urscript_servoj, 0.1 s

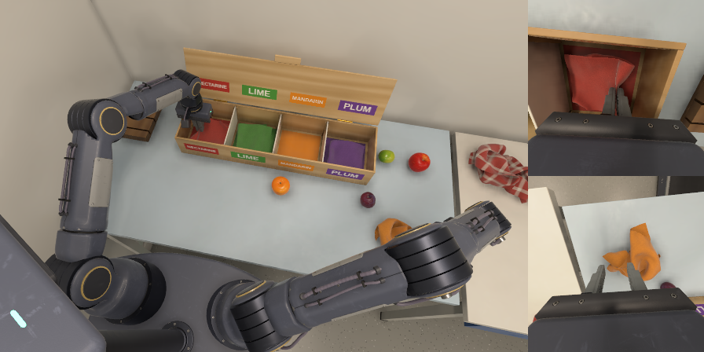R joints 50 32 -8 76 -8 56 -52, 331 -637 123, 0 0 -100, 1 100 0, 40. L joints -4 67 3 56 -26 61 18, 633 137 53, 0 0 -100, 1 100 0, 3. Torso joints 567. Base. Camera 40 -208 1003, 42 8 -90, 18 -98 0
servoj([0.8791, 0.5501, -0.1398, 1.3282, -0.1426, 0.9726, -0.9160]) # right
rq_move(163) # right
servoj([-0.0697, 1.1777, 0.0480, 0.9736, -0.4496, 1.0688, 0.3125]) # left
rq_move(248) # left
set_torso([0.567])
set_base([0.000, 0.000, 0.0000])

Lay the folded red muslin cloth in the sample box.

servoj([-0.0534, 1.1860, 0.0445, 0.9806, -0.4527, 1.0488, 0.3031]) # left
rq_move(255) # left
